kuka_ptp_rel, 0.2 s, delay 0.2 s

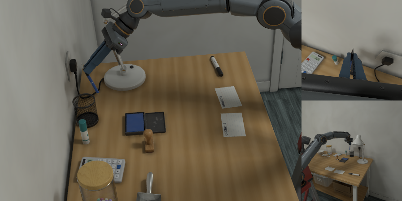R joints -77 41 55 31 44 -40, 204 905 1038, -20 71 -67, 97 22 -5, 8. Torso joints 462. Camera -1210 688 1970, 79 1 -61, -4 -100 -7

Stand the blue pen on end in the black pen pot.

PTP_REL {A1 0.02, A2 1.96, A3 -3.43, A4 -0.03, A5 1.29, A6 -0.37}
GRIP(0.0)
